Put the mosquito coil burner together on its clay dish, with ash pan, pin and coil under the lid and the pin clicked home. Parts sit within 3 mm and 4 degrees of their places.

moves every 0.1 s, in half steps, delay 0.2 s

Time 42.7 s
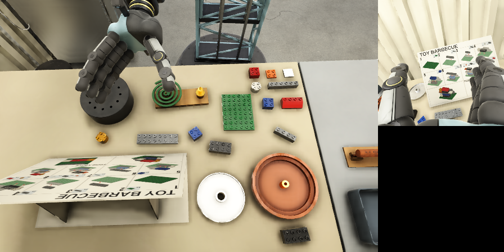C567 R466599316492507401404526509152t500408676i530590678m500590678r470590678e462481407

hold
Ri500503499r500503499
Ri500513494r500513494
Ri500520490r500520490
Ri500528483r500528483
Ri500521485r500521485
Ri500511491r500511491
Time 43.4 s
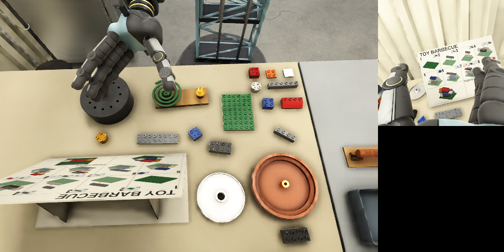C567 R466599316492507401404526509152t500408676i530606671m500590678r470606671e462481407

Ri500505496r500505496
hold
Ri500507494r500507494
R500502497501500502500t500504500m500497500
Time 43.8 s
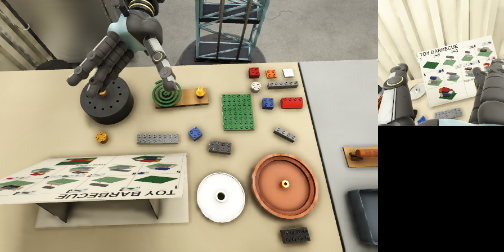C567 R466599316492507401404526509152t500407676i530619662m500590678r470619662e462481407

R502504493503500503500t500507500m500493500
R507510487506500508500t500510500m500490500
R511516478513502513500t500510499m500490499
R521524465518504516500t500510499m500490499
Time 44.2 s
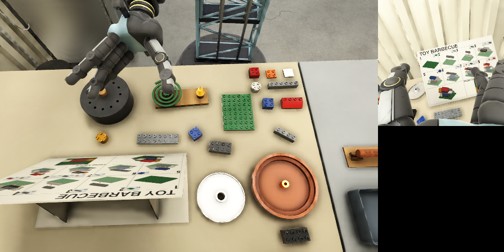C567 R467599315492508401403524509148t500413676i530625657m500584679r470625657e463481407

R535534454522510518500t500508500m500490500
R550544450525516516500t500506500m500490500
R562548450526520513500t500506500m500489500
R568546453525524508500t500507500m500489500
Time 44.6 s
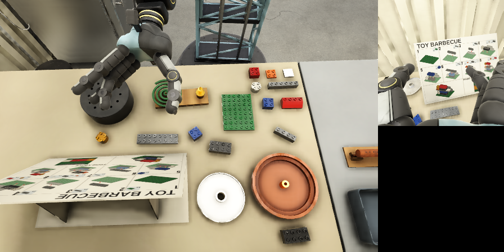C567 R470604309488517402402513514126t500423676i530625657m500573678r470625657e469479400

R571544458521528504500t500508500m500489500
R574542461518530501500t500508499m500489500
R575542463517530499500t500508499m500488500
R576540464515532496500t500508500m500488500
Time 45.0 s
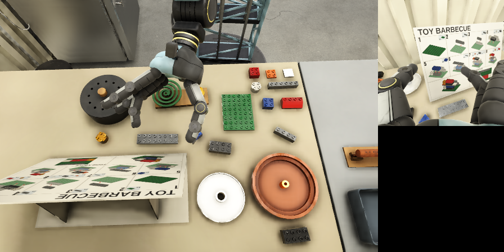C567 R485615299470532410406503533103t500432676i530625657m500558678r470625657e482480384

R578542466515534493500t500509500m500488500
R578542463515534493500t500509500m500489500
R579544457517534492500t500510500m500489500
R576546454518534491500t500509500m500495500
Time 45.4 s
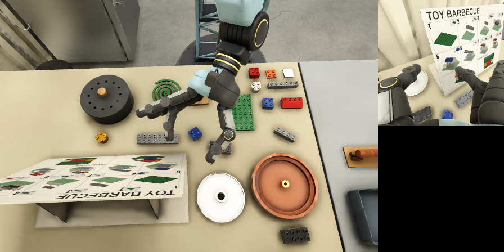C567 R497623293455541421413502550083t500439676i530625657m500545678r470625657e496485368

R574548448518534488500t500510500m500495500
R567550443520532484500t500511500
R555550440522528482500t500512500m500497500
R541546439521522481500t500507500m500499500
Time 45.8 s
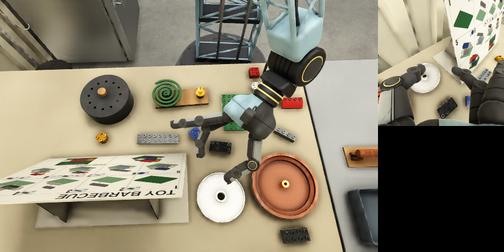C567 R514633283440554441430500571061t500452676i530625657m500536678r470625657e510492356

R526538443516516482500t500509498i500498502m500484496r500498502
R514530453513510484500t500501500i500499500m500499500r500499500
R506520469510506487500t500503500
R500510484t500502501i500502498r500502498
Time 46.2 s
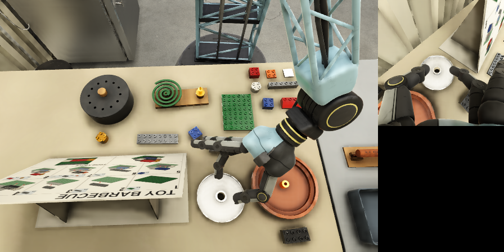C567 R521642272439567457440497580047t500461676i530625657m500531677r470625657e514502348

R498502494i500503497r500503497
R499500498i500503497r500503497
R499500498i500505496m500501500r500505496
R500500500502500499500i500505496r500505496
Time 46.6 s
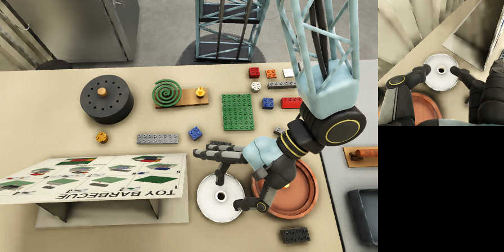C567 R522645268442572462442497582046t500463676i530621661m500532678r470621661e512505347

hold
hold
hold
R495506497500498500500
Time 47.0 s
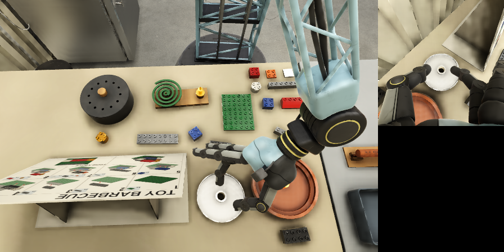C567 R522645268443573462442497582046t500464676i530624658m500533678r470624658e512504347

R488516494
R484530493500498500500
R487540493500498500500
R493544498e492534483
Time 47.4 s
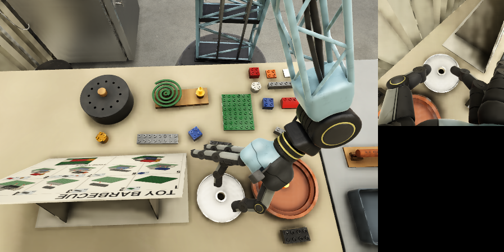C567 R521646267443573462441497581046t500464676i530625657m500533678r470625657e511505346

R497542500e493536482
R500534500
R500524500
R501514502
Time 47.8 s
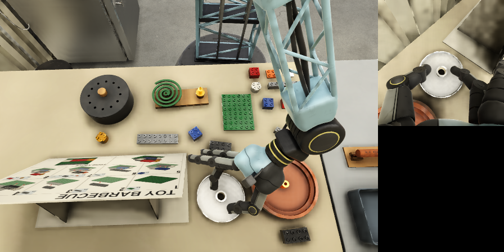C567 R519655266443573461441497581046t500464676i530625657m500533678r470625657e510512343

R500508500
R500506500
hold
hold
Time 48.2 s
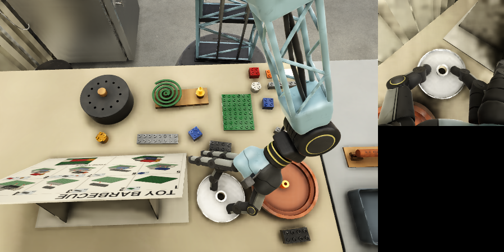C567 R520658267443573461441497581046t500464676i530625657m500533678r470625657e510515342

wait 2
R500502500t500504500m500497500
R498504501t500507500m500493500
Rt500505500m500495500
R498502501t500505500m500495500
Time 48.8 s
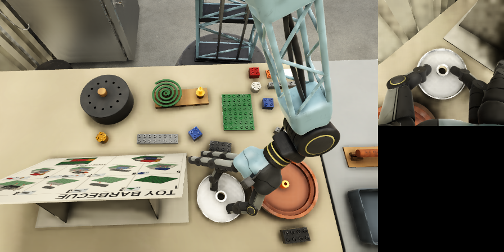C567 R520659266443573461441497581043t500466676i530625657m500532678r470625657e510515341

Rt500505500m500495500
Rt500505500m500500501
Rt500502499i500499501m500496499r500499501
Rt500504498i500495504m500491497r500495504
Ri500492506r500492506
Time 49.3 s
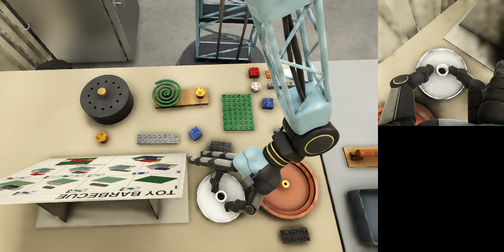C567 R520659267443573461441497580032t500472676i530625657m500528679r470625657e510515341

Rt500505499i500493506m500491497r500493506
Rt500503500i500492506m500494499r500492506
Rt500504499i500492506r500492506
Ri500492506r500492506
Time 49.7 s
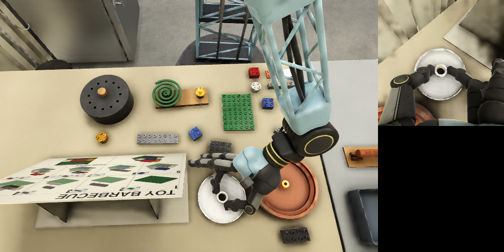C567 R519659267443573461441497581026t500474675i530618663m500523677r470618663e510515341

Rt500504499i500492505r500492505
Rm500493498r500492505
Rt500505499r500494504
Ri500495503r500492505
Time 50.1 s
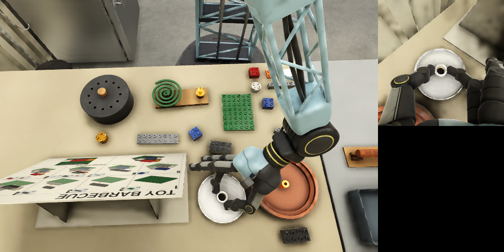C567 R519659267443573462441496581025t500474675i530607671m500523678r470611668e510515341

Ri500494503
Rm500492498r500494504
hold
Ri500496501r500494503
R500494500i500496501r500496503
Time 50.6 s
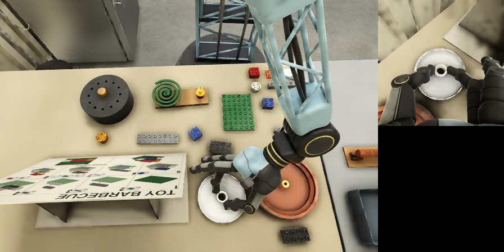C567 R519659267443573462441496581025t500475675i530599674m500523678r470609669e510515341

R502482499
R504462499497498500500i500499501r500495503
R510446502497494500500t500503499i500502500m500495498r500502498
R526434507499482498500t500502500i500507497m500497499r500507495
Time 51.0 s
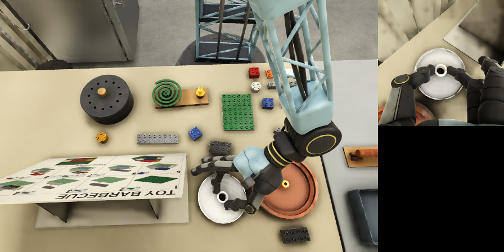C567 R520658267443573462441496580025t500474675i530595676m500523678r470607671e510514342

R544436510500472500500i500509495r500512492
R557448513500464500500t500503499i500508496m500495498
R564466515500462500500t500504499i500504498
R564482515500462500500t500505498i500499500m500494498r500504497e499472518
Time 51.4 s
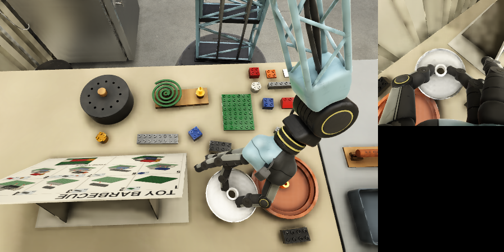C567 R526644268449572453430497571026t500474676i530602673m500523678r470608671e511503348

R565490514500460500500i500496502m500493498r500501499e498482514
R563498514500460500500t500505498i500494503r500499500e496488511
R564502515500460500500t500505499i500494503e496492508
R564508515502462499500i500494503r500502499
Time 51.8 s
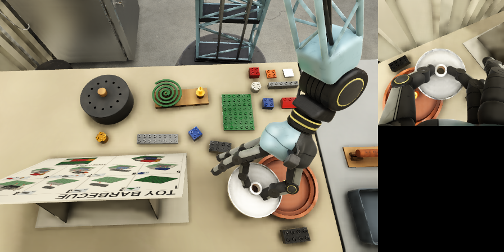C567 R540641271464572441413497549025t500474675i530602673m500523677r470608670e511497352

R563512514502462499500
R557514513499462498500
R551516513499466498500
R540520509500474500500
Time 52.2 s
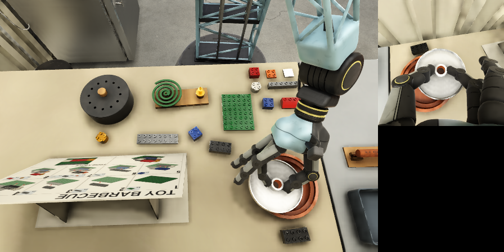C567 R553643274481573434403496524025t500475676i530596676m500523677r470607671e511496353

R531520506500480500500
R517516505
R504508502500496497500
R500504500
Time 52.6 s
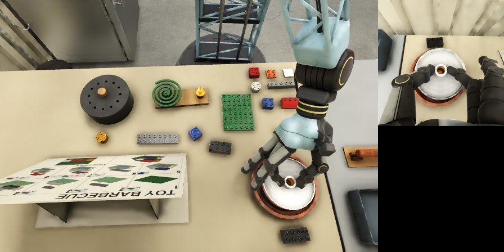C567 R561646275493572431400496507025t500475676i530596676m500523677r470608671e510499351

hold
hold
R500500500
hold
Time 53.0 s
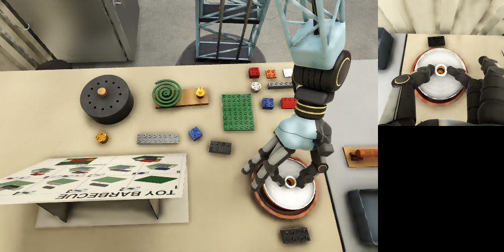C567 R561647275494572431400497506025t500475676i530596676m500523677r470608671e509500351

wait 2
R500506500
R500512500
R500516500
R500514500
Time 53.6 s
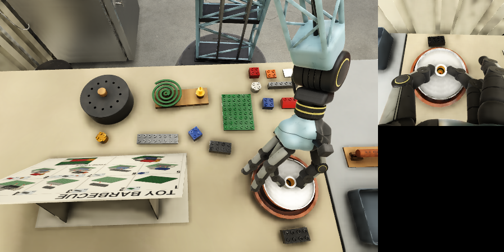C567 R561648275494572431400497506025t500475676i530596676m500523677r470608671e509501350

R500512503
R500512503
R500516500
R500518500
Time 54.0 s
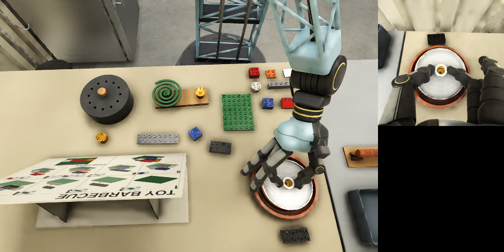C567 R561651275494572431400497506025t500475676i530596676m500523677r470608671e508503349

R500520500
R500518500
R500516500
R500510500
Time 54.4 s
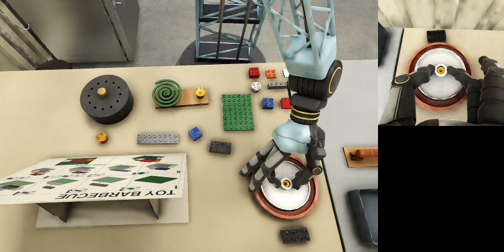C567 R561655275494572431400497506025t500475676i530596676m500523677r470608671e508507347

hold
R500504500
R500504500
hold
hold
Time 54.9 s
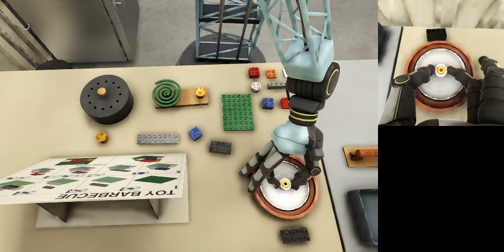C567 R561656275494572431400498507025t500475675i530596676m500523677r470608671e508509346

Rt500503499m500496499r500501500
R500502500t500499500m500499500
Rm500501500
Rr500501500
Rt500499500m500501500r500499501
Rt500498500m500501500r500499501
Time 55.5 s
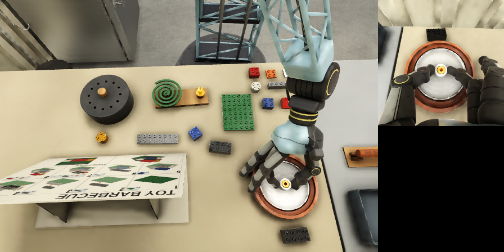C567 R561656275494572431400498507026t500474675i530596676m500524678r470608670e508509346

Rt500493501i500502499m500505500r500501500
Rt500490501i500515492m500506500r500508494
Rt500490501i500517491r500512491
Rt500490500i500516490m500503500r500511491
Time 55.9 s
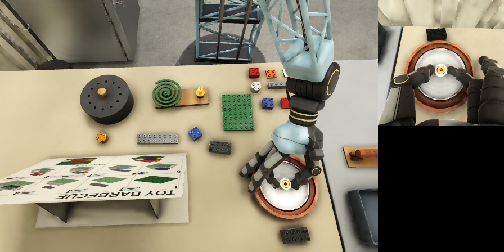C567 R561656275494572431400498507030t500473675i530596676m500526678r470607671e508509346

Ri500514490r500510492
R500498500t500494501i500512490r500507494
R500488500
R500476500t500502501i500504496m500497500
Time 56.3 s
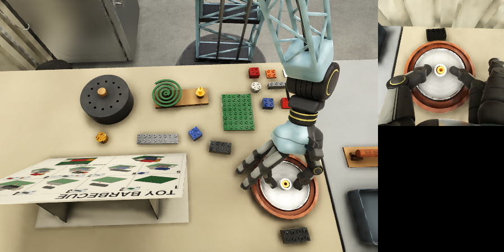C567 R561656275494572431400498507043t500465675i530616664m500531678r470620661e508509346

R501462502t500505500m500495500
R493456511501504502500i500505495e503460523
R482452525500514503500t500506500
R468454544498524501500t500506500
